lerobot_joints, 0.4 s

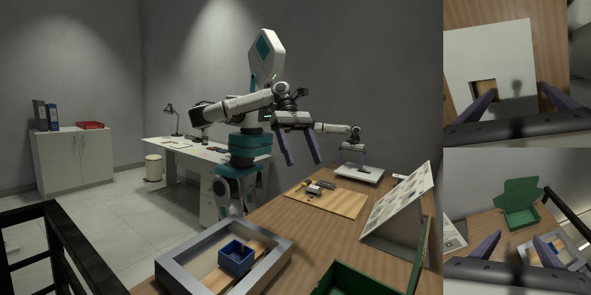R joints 86 71 -67 107 -122 91 60, 552 -457 1119, 56 -32 -76, -50 -87 0, 88. L joints 46 60 -33 56 -116 92 -105, 464 601 858, 0 0 -100, -100 0 0, 128. Torso joints 392. Base. Camera 797 -1096 1296, -65 72 -23, 73 68 4
{"right_j1.pos": 86.5, "right_j2.pos": 70.8, "right_j3.pos": -67.0, "right_j4.pos": 107.0, "right_j5.pos": -121.5, "right_j6.pos": 90.7, "right_j7.pos": 60.2, "right_grip.pos": 69, "left_j1.pos": 45.9, "left_j2.pos": 60.4, "left_j3.pos": -33.0, "left_j4.pos": 56.0, "left_j5.pos": -115.9, "left_j6.pos": 91.8, "left_j7.pos": -105.0, "left_grip.pos": 100, "t1.pos": 391.6, "forward.pos": 0.0, "left.pos": 0.0, "turn_left.pos": 0.0}

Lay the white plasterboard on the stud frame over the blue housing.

{"right_j1.pos": 86.5, "right_j2.pos": 70.7, "right_j3.pos": -67.0, "right_j4.pos": 107.0, "right_j5.pos": -121.5, "right_j6.pos": 90.7, "right_j7.pos": 60.2, "right_grip.pos": 69, "left_j1.pos": 45.9, "left_j2.pos": 60.0, "left_j3.pos": -33.3, "left_j4.pos": 55.6, "left_j5.pos": -116.2, "left_j6.pos": 91.5, "left_j7.pos": -105.0, "left_grip.pos": 100, "t1.pos": 391.7, "forward.pos": 0.0, "left.pos": 0.0, "turn_left.pos": 0.0}
